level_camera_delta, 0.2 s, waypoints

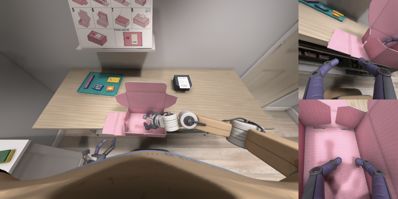R -20 607 252, -49 79 38, 25 -29 92, 34, tips 0 -25 146, 0 26 147. L -232 618 126, 22 42 88, 91 -42 -2, 49, tips 0 33 146, 0 -33 146. Base. Head 0 56. Camera 1472, 0 83 56, 100 0 0

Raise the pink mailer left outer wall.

R502507500501500498513t500487503i500500500 L501511521500498500501i500499500
